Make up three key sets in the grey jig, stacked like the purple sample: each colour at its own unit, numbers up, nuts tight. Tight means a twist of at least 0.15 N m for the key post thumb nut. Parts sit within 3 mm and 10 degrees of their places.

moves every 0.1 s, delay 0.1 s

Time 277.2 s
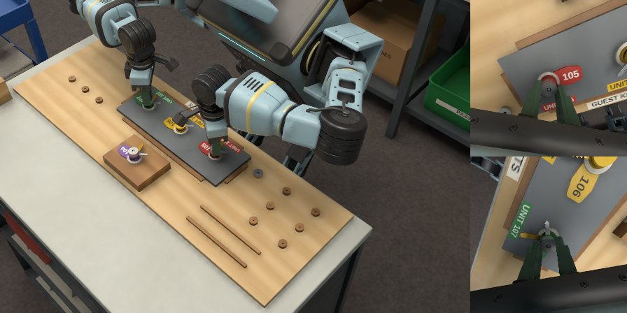C550 R441763524500600500487500401022e396719586 L487763479500600501491499600022e553705438

R500500499499556499500e500493503 L499501500499556500500
R500500499499555499500 L499501500499556500500
R500500499499556500500 L499501499500556500500
R500500498499556500500 L499501500500556501500e501507498
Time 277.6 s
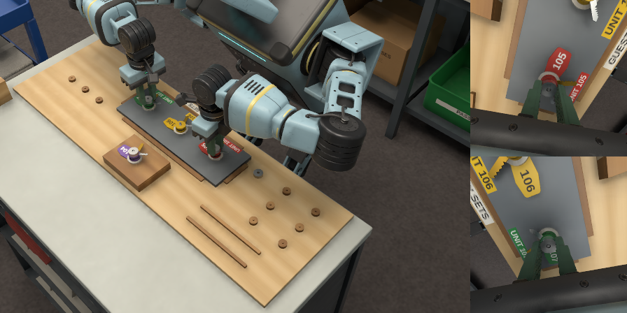C550 R441763524500600500418500443022e397717586 L487763479500600500568500573022e552708437

R500500498500555500500e501491501 L499501500500556501500
R500500498500545500500 L499501500500546500500
R500500500500479500500 L500500500500479500500
hold
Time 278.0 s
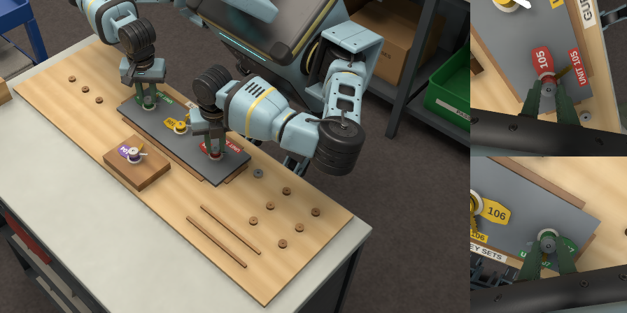C550 R441763524500600500400500504022e397714587 L487763479500600501598500518022e552711436

hold
hold
hold
R500500500500522500500
